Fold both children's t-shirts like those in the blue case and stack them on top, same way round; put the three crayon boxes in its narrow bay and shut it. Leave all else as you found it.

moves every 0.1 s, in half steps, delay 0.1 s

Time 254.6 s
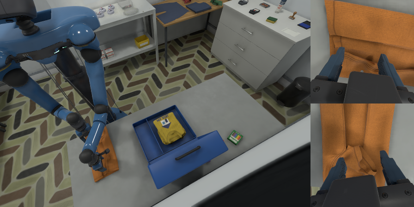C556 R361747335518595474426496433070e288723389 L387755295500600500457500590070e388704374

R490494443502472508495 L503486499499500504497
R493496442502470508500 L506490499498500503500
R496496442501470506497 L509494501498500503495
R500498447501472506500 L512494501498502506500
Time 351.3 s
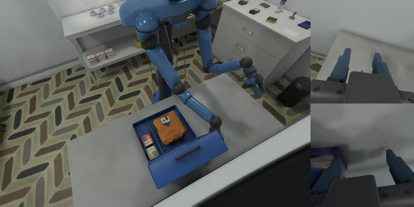C556 R578758317508588453596506527093e521696405 L657703391545557431416500445046e593721479

R498500499500500500500
hold
R498498499501500498500
hold
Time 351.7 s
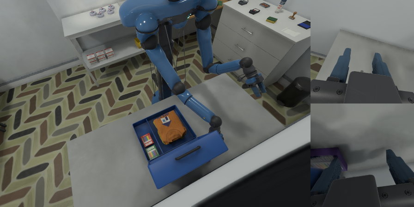C556 R578758317508588453596506527093e521696405 L657703390545557431416500445046e593721479

hold
hold
R496500499
R496502499
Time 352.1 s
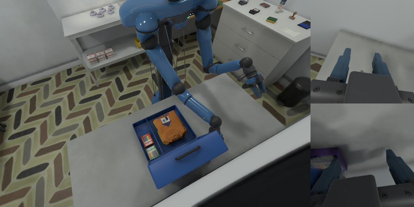C556 R578758317508588453596506528093e521696405 L657703390545557431416500445046e593721479

R497506501
hold
R497506501
hold
R497508501
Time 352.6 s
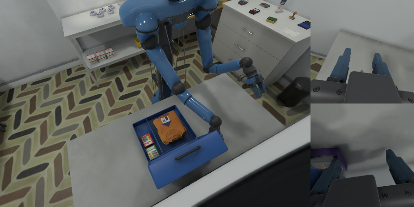C556 R578758318508588453596506528094e521696405 L657703390545557431416500445046e593721479

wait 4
R499508502
R499508504
R503508507
R505508511
R507508514
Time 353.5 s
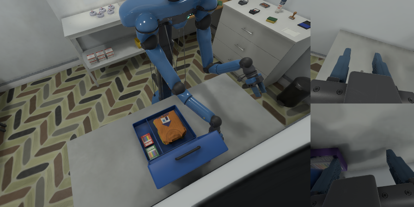C556 R578758318508588452596507528094e521696405 L657703390545557431416500445046e593721479

R509508516
R509508516
R510508517
R512508518
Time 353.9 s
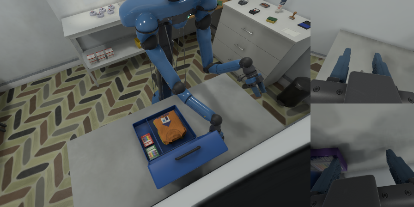C556 R579758321508588452596507528094e521697407 L657703390545557431416500445046e593721479

R511508520
R509508518
R509510516
R507510512
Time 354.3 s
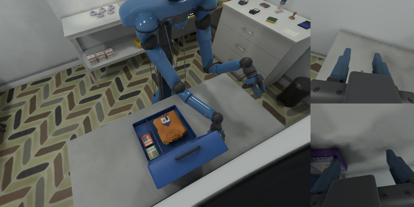C556 R581758324508588452596507528094e522698409 L657703390545557431416500445046e593721479

hold
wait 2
R503508507
R506508509
R508508513
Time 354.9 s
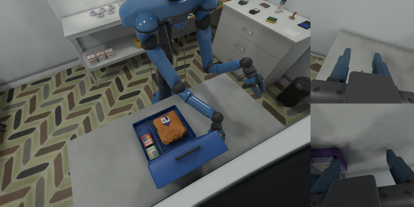C556 R582758325508588452596507528094e522699410 L657703390545557431416500445046e593721479

R510508517
R513508521
R513506523
R516508526
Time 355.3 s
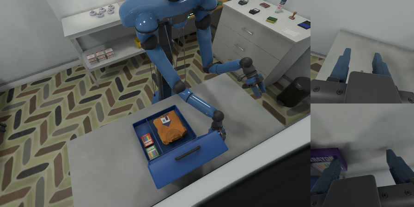C556 R584758327508588452596507528094e523700411 L657703390545557431416500445046e593721479

R518508527
R517506528
R517506528
R520506528
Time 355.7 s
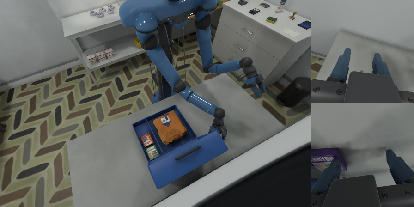C556 R587758333508588452596507528094e524701414 L657703390545557431416500445046e593721479

R518506527
R517506528
R517506528
R517506528
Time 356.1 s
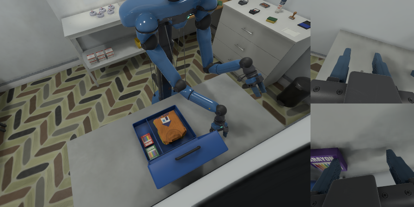C556 R591758339508588453596506528094e525702418 L657703390545557431416500445046e593721479

R518506527
R518506527
R516508526
R513508523
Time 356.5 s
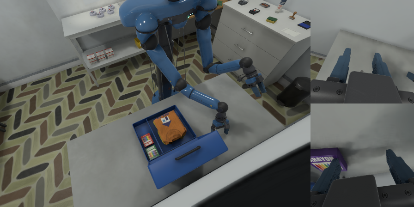C556 R594758343508588453596506528094e526703420 L657703390545557431416500445046e593721479

R513508521
R510508517
R508508513
hold
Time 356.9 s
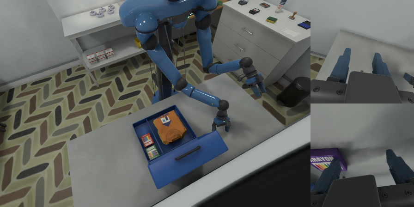C556 R597758347508588452596507528094e527703421 L657703390545557431416500445046e593721479

hold
R502492501501500498500
R501484503502500497500
R490478493
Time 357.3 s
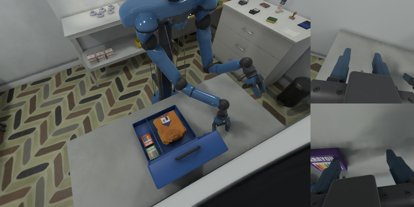C556 R597757348508588453596506528094e527703422 L657703390545557432416500445046e593721479

R477476484
R467482478
R460490473
R460498470504504498500
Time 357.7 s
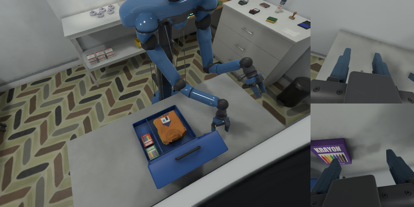C556 R593753345509588453596505528094e524705421 L657703390545557431416500445046e593721479

R459502472507508497500
R459508475508510496500
R460512477508510496500
R466512482506508495500
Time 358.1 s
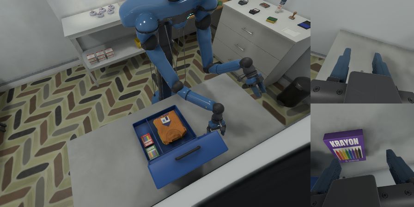C556 R584754338509590457597502523094e520706418 L657703390545557431416500445046e593721479

R477510487505506496500
R490504493
hold
hold
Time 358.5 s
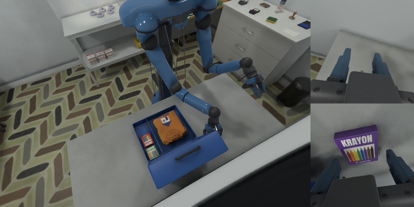C556 R579756335509591460598498519094e517707416 L657703390545557431416500445046e593721479

hold
hold
R500502500
R498508499
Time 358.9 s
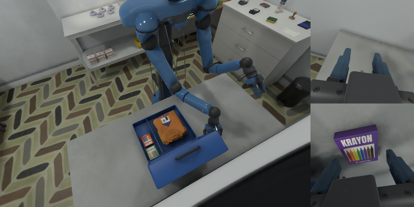C556 R579756335509591460598499519094e517707416 L657703390545557431416500445046e593721479

R498512499
R499514497499502502500
R499514497
R499514497
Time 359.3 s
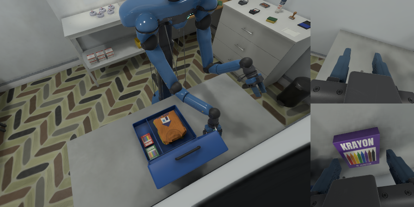C556 R579758335508591459598499518094e517706416 L657703390545557431416500445046e593721479

R498514499499500502500
R500508500
R500504500
hold
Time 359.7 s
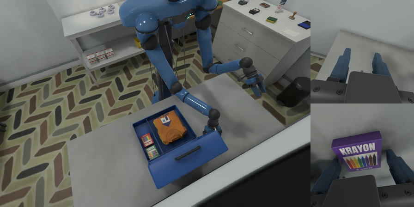C556 R578761334507591459598500518094e518706416 L657703390545557431416500445046e593721479

hold
hold
R500500500500500500497
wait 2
R499498502500500500497
hold
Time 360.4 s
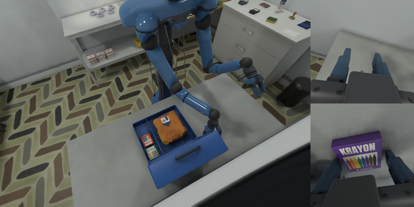C556 R578761334507591459598500518088e518706415 L657703390545557431416500445046e593721479

R500500500500500500497
hold
R500498500500500500497
hold
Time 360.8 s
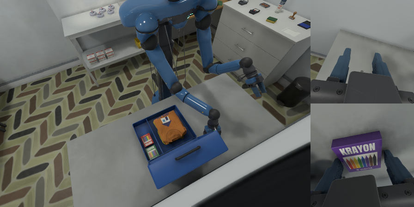C556 R578761334507591459598500518082e518706415 L657703390545557431416500445046e593721479

R499500502500500500497
hold
R500500500500500500497
hold
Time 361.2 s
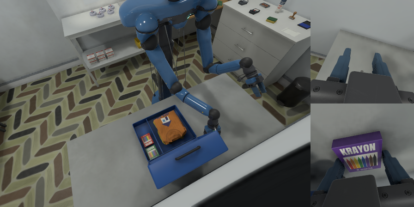C556 R578761334507591459598500518079e518706416 L657703390545557431416500445046e593721479

R500498500498500499497
hold
R500500500500500500497
hold
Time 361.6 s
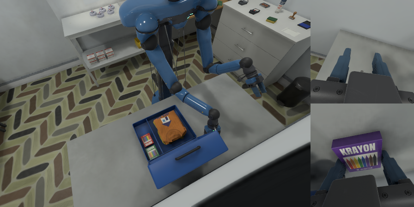C556 R578761334508590458598500518073e517706416 L657703390545557431416500445046e593721479

R500500500500500500497
hold
hold
R500500500500500500497
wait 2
R502480504
R503456509
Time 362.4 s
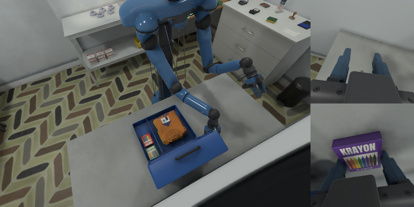C556 R578761334508591458598500518071e518706416 L657703390545557431416500445046e593721479

R497434519497502501500
R485422533493506500500
R476424546491506499500
R471430557491506499500
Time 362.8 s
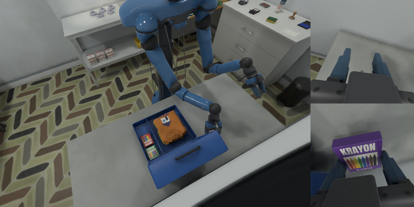C556 R577746340507589455599500515071e515711421 L657703390545557432416500445046e593721479

R466436561491508499500
R461442561490510500500
R444448547487516501500
R428452531487520501500
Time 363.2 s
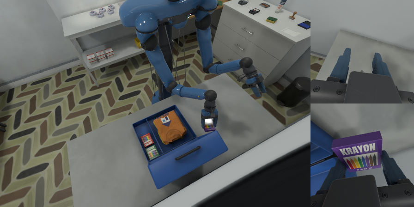C556 R570734351505586449599500511071e511716428 L657703390545557431416500445046e593721479

R415460515490520500500
R407468502492518502500
R404474493492518502500
R404478488492516502500
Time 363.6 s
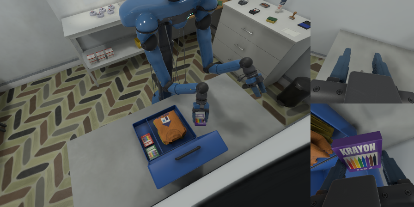C556 R552725355498581442600500497071e503721434 L657703390545557431416500445046e593721479

R404480485492516502500
R405484484492518502500
R403490483492520502500
R404496481494522501500
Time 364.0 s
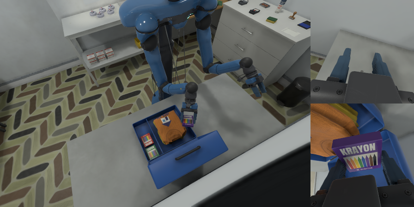C556 R528720351489577437598500482071e493724437 L657703390545557431416500445046e593721479

R406500478499524502500
R407500473502526501500
R408502472503526499500
R406502470501524498500
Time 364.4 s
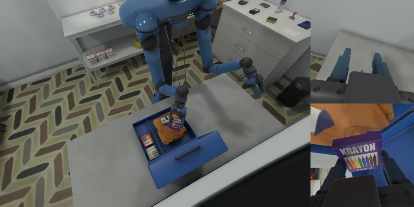C556 R510720347479577439594500467071e489725436 L657703390545557431416500445046e593721479

R409502470500524500500
R409504470502526501500
R409504474503528499500
R408506479503528499500
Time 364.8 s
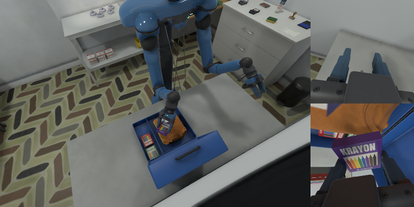C556 R487721339467578447585500447071e485724430 L657703390545557431416500445046e593721479

R415508486501530498500
R421510499501532498500
R425518522505530496500
R429526541506530495500
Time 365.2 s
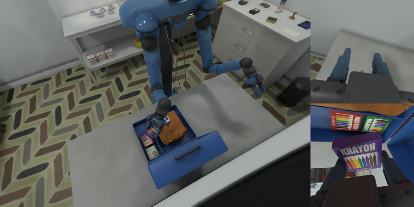C556 R471723336458579456572500431071e482723427 L657703390545557431416500445046e593721479

R434536554504528493500
R440544561504526493500
R450552563506526492500
R461558561507524490500
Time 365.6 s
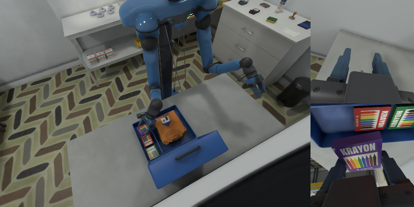C556 R456731347454583468556499417071e477725433 L657703390545557431416500445046e593721479

R474552545508518488500
R485540529507512490500
R495522514
R499508504
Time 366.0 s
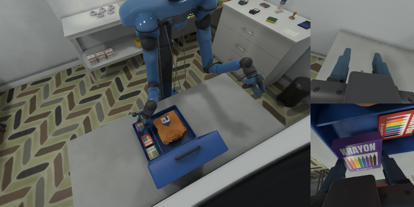C556 R449743357457588480543500410071e475727441 L657703390545557431416500445046e593721479

hold
hold
hold
R500500500501500498500
R500504500
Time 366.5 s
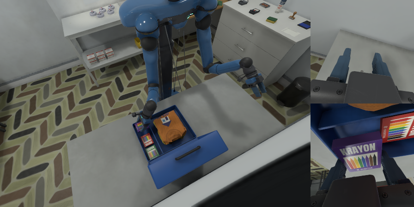C556 R449744357457588480543500410071e475727441 L657703390545557431416500445046e593721479

R499508502501500498500
R499510502499500497500
R500510500499500497500
R500510500
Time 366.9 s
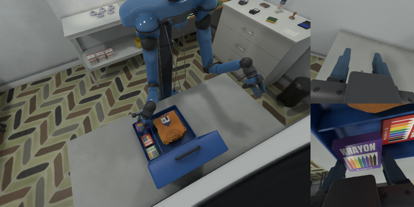C556 R449745358459589480543500410071e475727441 L657703390545557431416500445046e593721479

R500510500501500498500
R500510500
R500510500
R499510502501500498500
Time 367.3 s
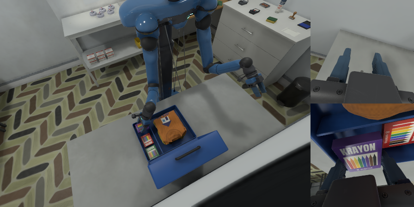C556 R449748357460590481543500410071e475727442 L657703390545557431416500445046e593721479

R499510502
R500510500
R500510500501500498500
R500510500
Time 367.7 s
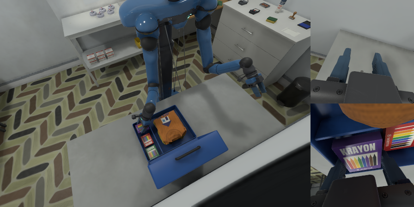C556 R449750358460590481543500410071e475727443 L657703390545557431416500445046e593721479

R500510500499500497500
R500510500
R500510500
R500512500
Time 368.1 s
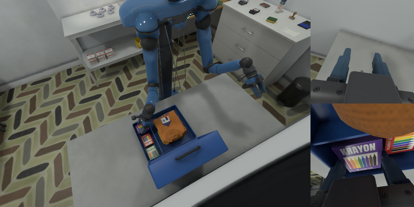C556 R449753357462591482543500410071e475728443 L657703390545557431416500445046e593721479

R502512501
R501510503
R499510502
R500510500
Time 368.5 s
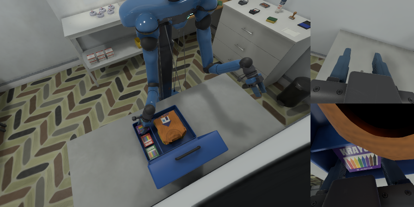C556 R449755358462591482543500410071e475728444 L657703390545557431416500445046e593721479

R501510498
R501510498
R501510498
R502508497
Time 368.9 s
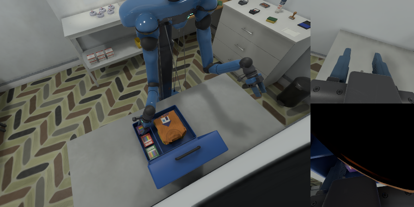C556 R449758357462591482543500410071e475728445 L657703390545557431416500445046e593721479

R502506497
R499504497
hold
hold
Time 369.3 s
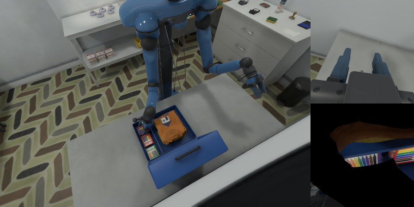C556 R449760357462591482543500410071e475728445 L657703390545557431416500445046e593721479

R500498500500500500507
hold
hold
hold
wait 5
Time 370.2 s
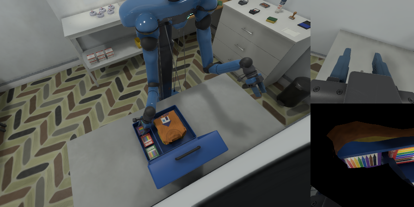C556 R449760357462591482543500410077e475728444 L657703390545557431416500445046e593721479

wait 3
L500498500
R499492502e500492500 L500492500e500492500
R500480500e500480500 L500480500e500480500
R500468500e500466500 L500468500e499468502
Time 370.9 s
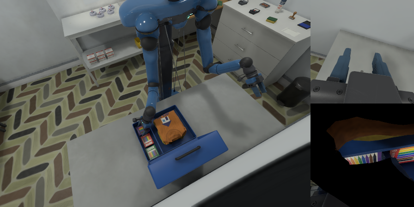C556 R449758357462591482543500410078e475726444 L657702390545557432416500445046e594719479

R500458500e501460498 L499458502e500460500
R499450502e499458497 L499448502e502456497
R499448502e499458497 L500448500e503456495
R500454500e499458497 L500454500e501458498
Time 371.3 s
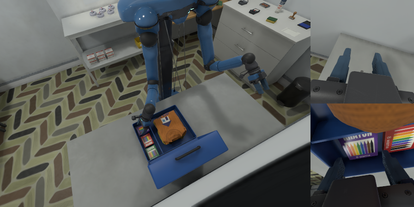C556 R449750357462591482543500410078e475719444 L657693390545557431416500445046e594712478

R502458501e501460498 L500458500e500460500
R502460501e500460500 L500460500e500460500
R500462500e500460500 L500462500e499460502
R500462500e500460500 L500462500e499460502
